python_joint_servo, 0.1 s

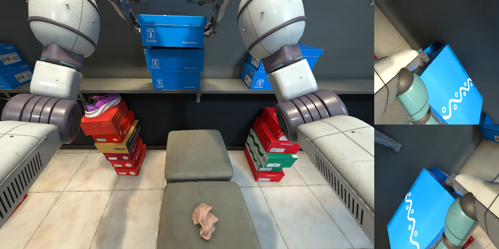R joints 121 13 -27 73 48 -86 112, 1037 -20 1106, 36 89 -29, 67 -46 -59, 119, tips 21 -44 130, 30 160 131, 5 160 131. L joints 121 18 -16 69 51 -90 97, 1040 149 1114, 30 -91 -30, -70 -42 58, 119, tips 21 44 130, 30 -159 131, 6 -160 131. Torso joints 161. Base. Head 0 38. Camera 307 0 1106, 79 0 -62, 0 -100 0
right.servo_j([2.121, 0.234, -0.471, 1.274, 0.834, -1.496, 1.953])
right.gripper.move(0.119)
right.move_thumb(0.021, -0.044, 0.130)
right.move_index(0.030, 0.160, 0.131)
right.move_middle(0.005, 0.160, 0.131)
left.servo_j([2.108, 0.314, -0.287, 1.202, 0.895, -1.575, 1.692])
left.gripper.move(0.119)
left.move_thumb(0.021, 0.044, 0.130)
left.move_index(0.030, -0.159, 0.131)
left.move_middle(0.006, -0.160, 0.131)
torso.move(0.161)
base.move(0.000, 0.000, 0.000)
head.move(0.001, 0.663)

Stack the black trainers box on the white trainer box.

right.servo_j([2.158, 0.170, -0.449, 1.076, 0.883, -1.367, 1.833])
right.move_index(0.031, 0.149, 0.137)
right.move_middle(0.008, 0.130, 0.141)
left.servo_j([2.177, 0.248, -0.269, 0.958, 0.955, -1.464, 1.535])
left.move_index(0.031, -0.150, 0.136)
left.move_middle(0.007, -0.130, 0.143)
